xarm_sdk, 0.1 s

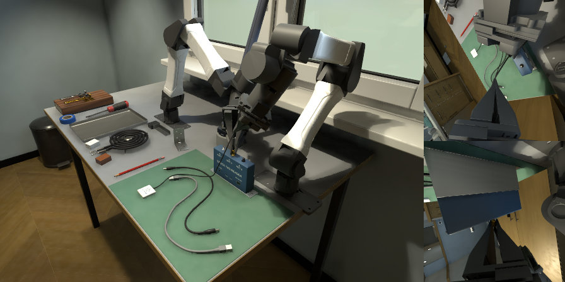R 153 175 106, 72 60 -34, -64 77 2, 8. L 181 209 199, 37 -36 -86, -57 64 -51, 0. Camera 623 645 513, -56 -67 -49, -77 64 -1
right.set_servo_cartesian([153.2, 175.1, 105.8, 176.2, 70.0, -144.0])
right.set_gripper_position(95)
left.set_servo_cartesian([180.5, 208.7, 198.7, -149.1, 2.1, -137.1])
left.set_gripper_position(0)

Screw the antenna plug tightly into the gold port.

right.set_servo_cartesian([153.5, 175.3, 105.8, 177.2, 70.1, -148.9])
right.set_gripper_position(63)
left.set_servo_cartesian([180.6, 208.7, 198.8, -149.1, 2.1, -137.1])
